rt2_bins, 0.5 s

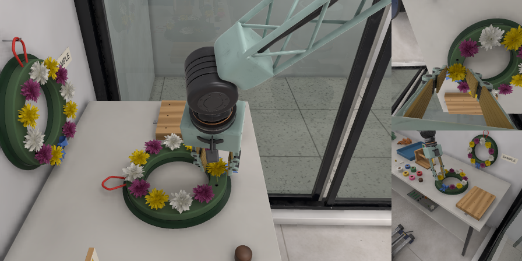R 771 -360 90, -8 -38 -92, 98 -20 0, 58. Base. Camera 812 238 655, 2 -80 -61, -100 -2 -1

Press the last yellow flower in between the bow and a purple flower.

0 128 127 112 128 128 128 174 128 128 128
